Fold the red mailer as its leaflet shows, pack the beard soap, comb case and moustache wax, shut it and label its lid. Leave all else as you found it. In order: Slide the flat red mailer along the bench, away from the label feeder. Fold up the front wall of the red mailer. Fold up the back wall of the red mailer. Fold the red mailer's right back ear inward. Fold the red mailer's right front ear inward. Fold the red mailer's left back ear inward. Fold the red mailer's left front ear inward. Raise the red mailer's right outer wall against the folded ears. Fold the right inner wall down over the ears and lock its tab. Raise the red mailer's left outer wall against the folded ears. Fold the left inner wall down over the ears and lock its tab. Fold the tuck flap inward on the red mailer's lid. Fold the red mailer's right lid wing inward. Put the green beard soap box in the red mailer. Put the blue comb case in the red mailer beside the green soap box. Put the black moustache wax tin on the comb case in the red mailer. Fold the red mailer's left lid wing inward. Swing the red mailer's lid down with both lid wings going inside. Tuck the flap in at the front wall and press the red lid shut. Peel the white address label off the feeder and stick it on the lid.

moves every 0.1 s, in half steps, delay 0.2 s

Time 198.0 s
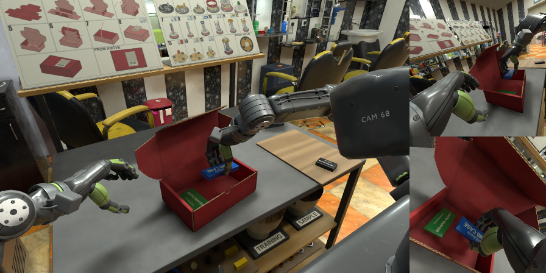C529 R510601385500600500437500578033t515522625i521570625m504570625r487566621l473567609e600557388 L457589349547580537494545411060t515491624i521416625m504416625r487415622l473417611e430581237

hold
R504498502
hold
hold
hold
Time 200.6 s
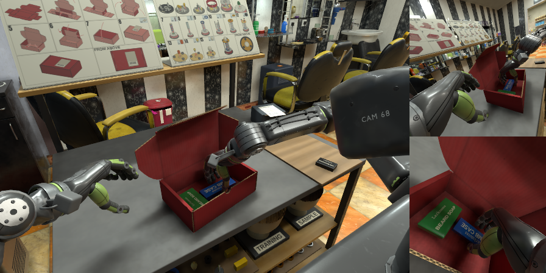C529 R508618388500600500437500578053t516512625i521580626m504580625r487576621l473579610e598566391 L457589349547580537494545411060t515491624i521416625m504416625r487415622l473417611e430581237

R534412495m500501500l500502500
R558430500l500502500
R583464509t500501500l500502500
R597488522
R594498539
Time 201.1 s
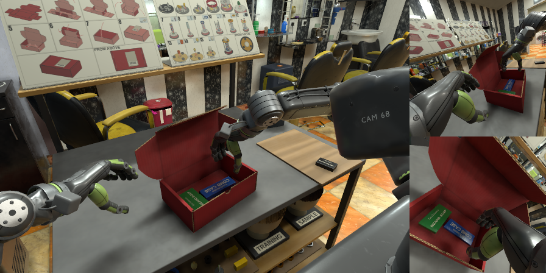C529 R517598388500600501437499578062t515508624i521585625m504585625r487585621l473586609e606556388 L457589348547580537494545411060t515491624i521416625m504416625r487415622l473417611e430581237

R588500551
R583500560e582522475
R585498560
R591500545
R597502526500498500500
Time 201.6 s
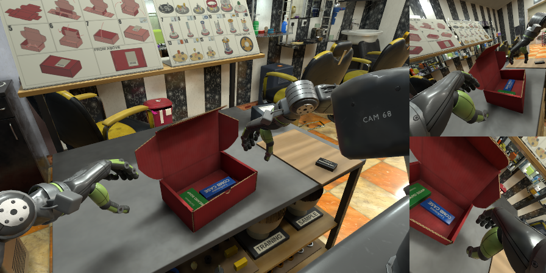C529 R539598400500600501437500578061t515509624i521585625m504585625r487585621l473587609e631562384 L457589349547580537494545411060t515491624i521416625m504416625r487415622l473417611e430581237

R601504506500496500500
R602504492500496500500
R603504485500494500500
R601504486
R601504486498496498500
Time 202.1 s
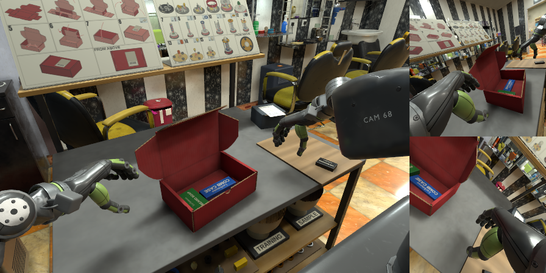C529 R568599406500600501435499576061t515509624i521585625m504585625r487585621l473587609e654571372 L457589349547580537494545411060t515491624i521416625m504416625r487415622l473417611e430581237

R601504486498494498500
R601506486500494500500
R593506486500496500500
R557502490
hold
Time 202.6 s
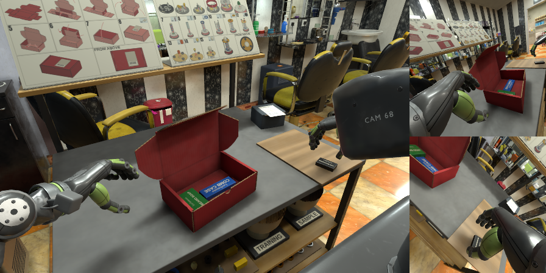C529 R596601402500600500431499573061t515509624i521585625m504585625r487585621l473587609e671582351 L457589348547580537494545411060t515491624i521416625m504416625r487415622l473417611e430581237

hold
hold
hold
hold
R506512523t500493500i500507500m500508500r500507500l499507498
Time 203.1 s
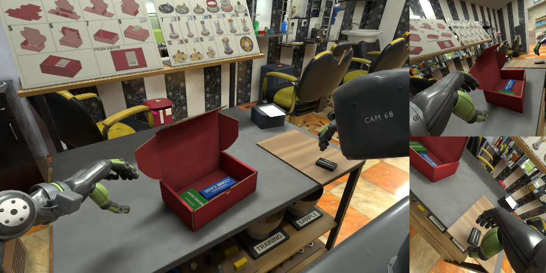C529 R600601402500600500431500572061t515509624i521585625m504585625r487585621l473587609e674584345 L457589348547580537494545411060t515491624i521416625m504416625r487415622l473417611e430581237

R511528547
R511540551m500506500r500506500
R508546543t500497500
R504552524
R501556508
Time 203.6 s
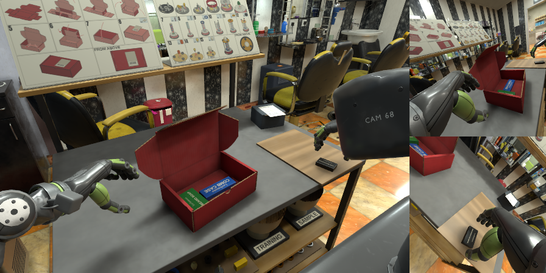C529 R602608411500600500431500572074t515502624i521591625m504592625r487592622l472594607e673583347 L457589349547580537494545411060t515491624i521416625m504416625r487415622l473417611e430581237

R502548502e503510488
R500532500
R500514498
hold
hold
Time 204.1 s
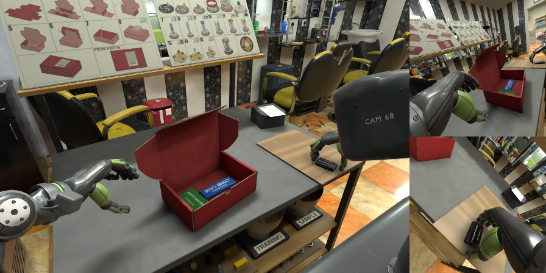C529 R603619413500600500431500572076t515501624i521591625m504592625r487592622l472594607e674585345 L457589348547580537494545411060t515491624i521416625m504416625r487415622l473417611e430581237

hold
hold
R498498502
hold
hold
R498498500
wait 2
Rt500507500i500494500m500495500r500495500l501490502 L472504523
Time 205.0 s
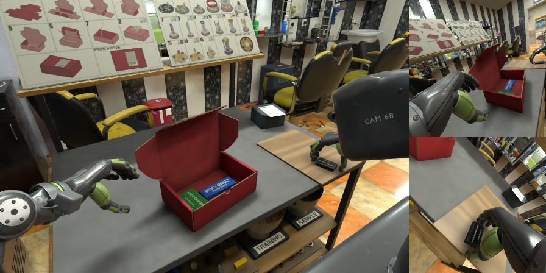C529 R602620413500600500431500572076t515501624i521591625m504592625r487592622l472594607e674585345 L457589348547580537494545411060t515491624i521416625m504416625r487415622l473417611e430581237

Rl501489502 L444508546
Ri500494500m500495500r500495500l500490502 L436512559
Rt500506500i500494500m500495500r500495500l500494500 L444514562500498500500e488502560
Rt500505500i500494500m500495500r500495500l500495500 L479516567e492498561
Rt500505500i500495500m500495500r500495500l500496500 L513516565
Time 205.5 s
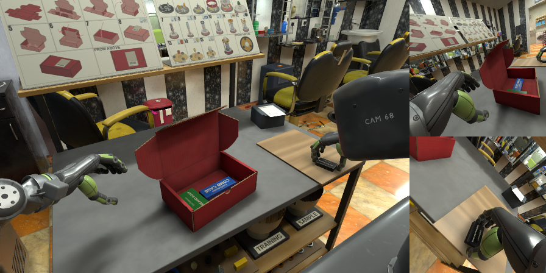C529 R602620413500600500431500572063t515508624i521585625m504587625r487587622l473583609e674585345 L446591358547580537494545411060t515491624i521416625m504416625r487415622l473417611e427582245

Rt500499500i501500500m500495500r500495500l500495500 L518512542
Rt500499500m500495500r500495500l500495500
R500486498t500504500i500498500m501500500r500495500l500501500
R498470496t500511500i500495500m500500499
R482444498t500516499i499493500m500499500
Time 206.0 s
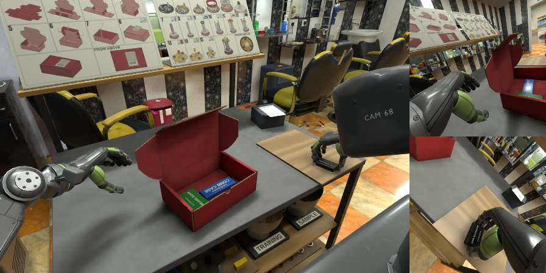C529 R602620413500600500431500572058t515509624i521582625m504581625r487579622l473575609e674584345 L447595369547580537494545411060t515491624i521416625m504416625r487415622l473417611e426583257

R462426498500502500500m500497500
R431438495500504500500i500491500m500495500r500499500l500499500
R407460492500504500500t501512499i500490499m500493499
R394474491500504498500m500494499
R393478491500504500500e443464572
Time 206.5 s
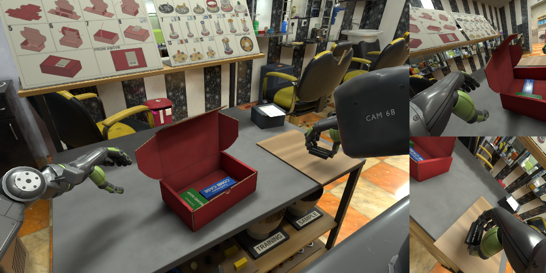C529 R594606412500600500432500573055t515513624i521582626m504583626r487577622l473579609e670581353 L447594369546580538494545411060t515491624i521416625m504416625r487415622l473417611e426583257

R394480489500504500500e437460569
R394478489502506500500e428456566
R394480487
R396480483500504502500
R400484468
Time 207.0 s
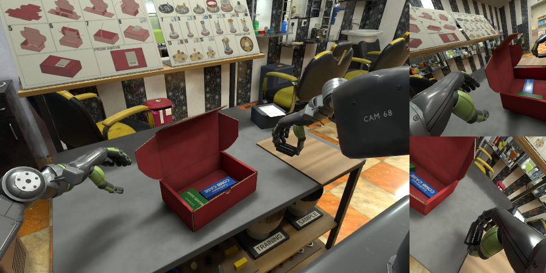C529 R565601409501600500435500576055t515512625i521581625m504582625r487576622l473578609e653571372 L447595369546580538494545411060t515491624i521416625m504416625r487415622l473417611e426583257

R407490455500502500500
R412494443e419464530
R413496437e416464525
R411500439e410470521
R410506449500500502500e401476516
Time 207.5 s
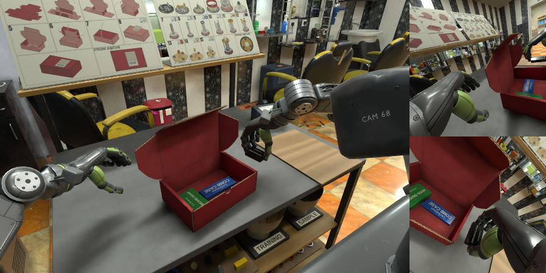C529 R536598397501600500437501578055t515512625i521581625m504582625r487576622l473578609e630561384 L446595369546580538494545411060t515491624i521416625m504416625r487415622l473417611e426583257

R404512464
R407514477
R444510488
R483500496
hold
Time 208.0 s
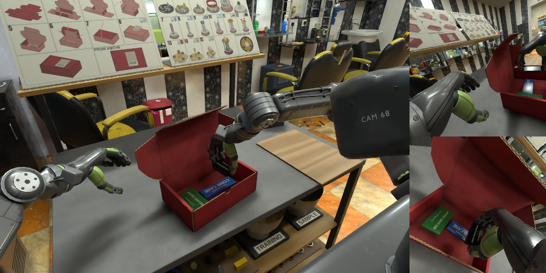C529 R511601386500600500437500578055t515512625i521581625m504582625r487576622l473578609e603556388 L446595369547580538494545411060t515491624i521416625m504416625r487415622l473417611e426583257

hold
R504498500
hold
R504500500
hold
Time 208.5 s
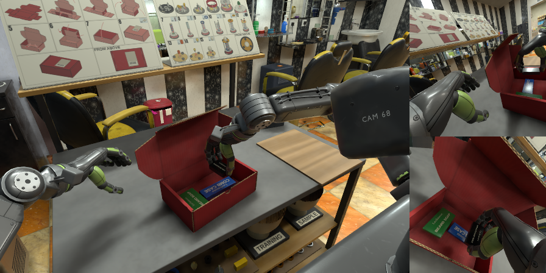C529 R510601386500600500437500578055t515512625i521581625m504582625r487576622l473578609e601556388 L446595369546580538494545411060t515491624i521416625m504416625r487415622l473417611e426583256

R506498499
hold
hold
hold
R495514509
R489530515
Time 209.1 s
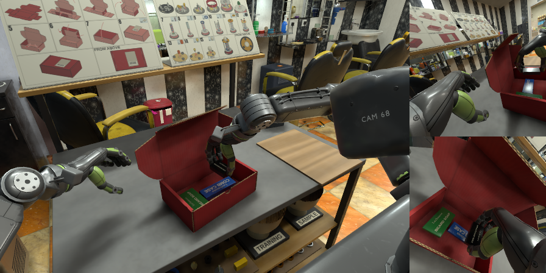C529 R511601386500600500437500578055t515512625i521581625m504582625r487576622l473578609e601556388 L446595369547580538494545411060t515491624i521416625m504416625r487415622l473417611e426583256

R493540513
R498544504
R502544500502500500500e496516504
R504542500e498514504
R504534498
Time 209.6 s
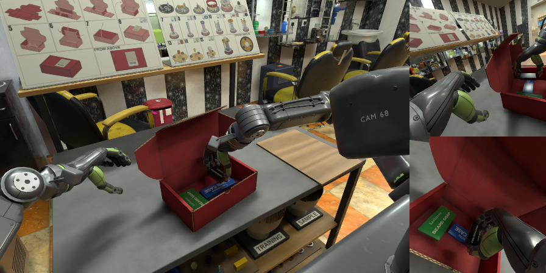C529 R508609389500600500437500578055t515512625i521581625m504582625r487576622l473578609e599561390 L446595369547580538494545411060t515491624i521416625m504416625r487415622l473417611e426583256

R504526500
R502514500
hold
Rt502514498i500493499m500496499
hold
